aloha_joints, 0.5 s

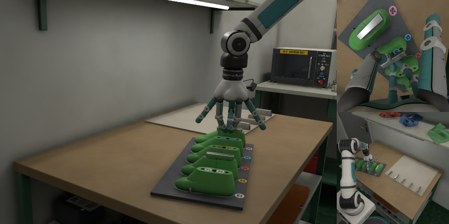R joints -38 41 92 -1 47 -67, 522 359 101, 1 -2 -100, -28 96 -2, 11, tips 0 -15 147, 100 -32 140, 7 10 147, -8 10 147, -100 -32 140. Torso joints 743. Base. Camera 136 1314 385, 52 -82 -23, -84 -54 3
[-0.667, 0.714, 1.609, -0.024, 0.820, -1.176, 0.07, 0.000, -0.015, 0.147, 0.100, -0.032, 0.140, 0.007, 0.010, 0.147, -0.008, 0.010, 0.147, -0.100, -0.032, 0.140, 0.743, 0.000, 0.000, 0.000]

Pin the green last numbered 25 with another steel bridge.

[-0.670, 0.731, 1.611, -0.035, 0.799, -1.159, 0.00, 0.000, -0.003, 0.140, 0.100, -0.032, 0.140, 0.005, 0.001, 0.142, -0.005, 0.000, 0.142, -0.101, -0.033, 0.140, 0.743, 0.000, 0.000, 0.000]
